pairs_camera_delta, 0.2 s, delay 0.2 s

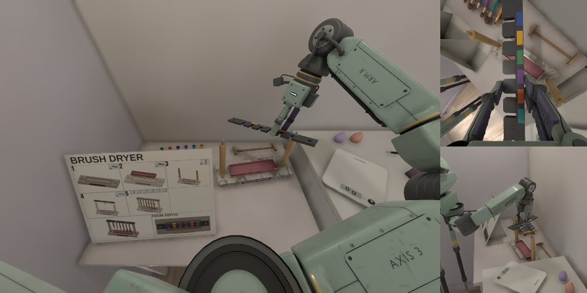R 191 -59 486, -26 76 59, 69 -28 67, 39. Base. Camera 563, 0 -71 -71

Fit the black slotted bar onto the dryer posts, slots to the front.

position x=-3 y=-8 z=+20 rotation rx=+10.8 ry=-35.7 rz=-26.5 grip=-13 | base forward=+0 left=+0 turn_left=+0.0
